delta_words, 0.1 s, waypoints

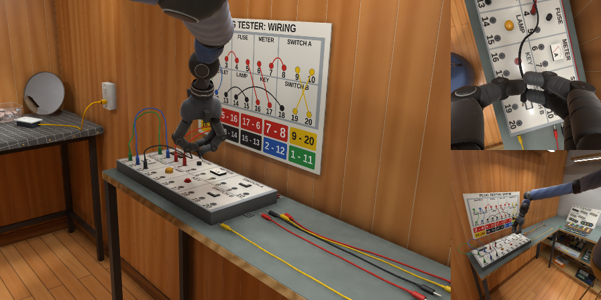R -70 394 1257, -8 94 33, 93 -6 37, 0, tips 0 -12 158, 15 5 159, -15 12 160. Base. Camera 546, 0 30 95, 100 -1 0

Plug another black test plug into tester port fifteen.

R left 42 up 11 near 3 tipaway 18 cw 8 tipleft 6t500504497i500496498m500495498 B500500500
